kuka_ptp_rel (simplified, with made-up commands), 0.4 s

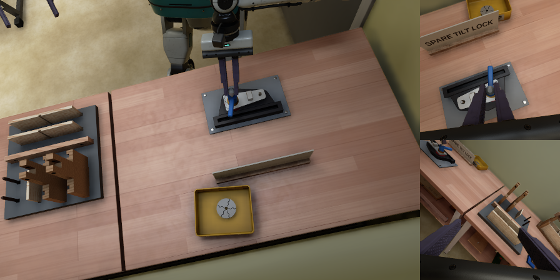R joints -11 53 73 128 -73 101 -41, 333 -396 236, 71 44 -54, 69 -60 42, 128. L joints 99 56 -85 127 -103 93 79, 457 226 114, 42 7 -90, 16 -99 0, 18. Torso joints 249. Base. Camera 867 346 867, -31 -19 -93, -17 97 -14

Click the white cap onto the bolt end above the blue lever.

L: PTP_REL {A1 -1.47, A2 0.25, A3 -0.85, A4 0.58, A5 -1.87, A6 -1.06, A7 0.54}
L: GRIP(0.0)
